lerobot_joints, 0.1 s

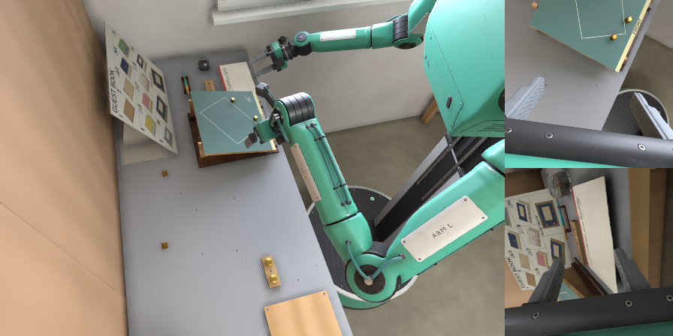R joints -13 30 8 79 104 -26 9, 536 -491 55, 88 23 -41, -40 -10 -91, 64. L joints 38 23 -55 112 45 -86 5, 515 1 257, 21 -37 -91, -87 -50 1, 110. Torso joints 854. Base. Camera 588 581 1019, -4 -53 -85, -100 0 4
{"right_j1.pos": -12.7, "right_j2.pos": 29.9, "right_j3.pos": 7.5, "right_j4.pos": 79.3, "right_j5.pos": 103.7, "right_j6.pos": -25.6, "right_j7.pos": 8.8, "right_grip.pos": 58, "left_j1.pos": 38.1, "left_j2.pos": 23.1, "left_j3.pos": -55.4, "left_j4.pos": 111.9, "left_j5.pos": 44.9, "left_j6.pos": -86.0, "left_j7.pos": 5.3, "left_grip.pos": 100, "t1.pos": 854.0, "forward.pos": 0.0, "left.pos": 0.0, "turn_left.pos": 0.0}

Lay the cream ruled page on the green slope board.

{"right_j1.pos": -11.9, "right_j2.pos": 29.7, "right_j3.pos": 7.2, "right_j4.pos": 78.6, "right_j5.pos": 103.6, "right_j6.pos": -25.7, "right_j7.pos": 8.6, "right_grip.pos": 58, "left_j1.pos": 38.1, "left_j2.pos": 23.1, "left_j3.pos": -55.4, "left_j4.pos": 111.9, "left_j5.pos": 44.9, "left_j6.pos": -86.0, "left_j7.pos": 5.3, "left_grip.pos": 100, "t1.pos": 854.1, "forward.pos": -0.1, "left.pos": 0.0, "turn_left.pos": 0.0}
